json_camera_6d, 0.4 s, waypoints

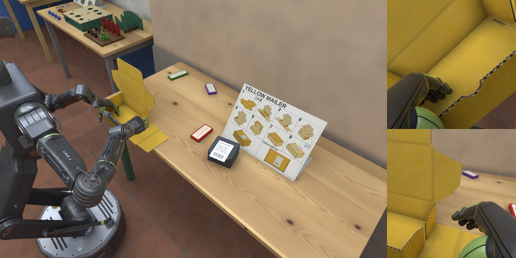R -294 -10 1292, -30 24 92, 69 -61 38, 96, tips 15 -12 123, 21 106 124, 4 106 125, -13 107 122, -28 104 103. L -475 -67 1505, -5 76 65, -77 39 -51, 91, tips 15 6 125, 21 -100 125, 4 -100 125, -12 -101 122, -28 -100 104. Base. Camera 1808, 0 -72 -69
{"right": {"position": [-0.294, -0.010, 1.292], "rotation": [-0.652, -0.758, -0.021, 0.694, -0.609, 0.384], "gripper": 0.096, "thumb": [0.015, -0.012, 0.123], "index": [0.021, 0.106, 0.124], "middle": [0.004, 0.106, 0.125], "ring": [-0.013, 0.107, 0.122], "little": [-0.028, 0.104, 0.103]}, "left": {"position": [-0.475, -0.067, 1.505], "rotation": [0.641, 0.524, -0.561, -0.766, 0.387, -0.513], "gripper": 0.091, "thumb": [0.015, 0.006, 0.125], "index": [0.021, -0.100, 0.125], "middle": [0.004, -0.100, 0.125], "ring": [-0.012, -0.101, 0.122], "little": [-0.028, -0.100, 0.104]}, "base": [0.000, 0.000, 0.000]}

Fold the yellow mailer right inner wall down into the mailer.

{"right": {"position": [-0.254, 0.023, 1.283], "rotation": [-0.634, -0.758, -0.155, 0.717, -0.651, 0.248], "gripper": 0.096, "thumb": [0.015, -0.012, 0.123], "index": [0.021, 0.106, 0.124], "middle": [0.004, 0.106, 0.125], "ring": [-0.013, 0.107, 0.122], "little": [-0.028, 0.104, 0.102]}, "left": {"position": [-0.478, -0.060, 1.512], "rotation": [0.641, 0.524, -0.561, -0.763, 0.352, -0.542], "gripper": 0.093, "thumb": [0.015, 0.006, 0.125], "index": [0.021, -0.100, 0.125], "middle": [0.004, -0.102, 0.127], "ring": [-0.012, -0.102, 0.121], "little": [-0.028, -0.101, 0.104]}, "base": [0.000, 0.000, 0.000]}
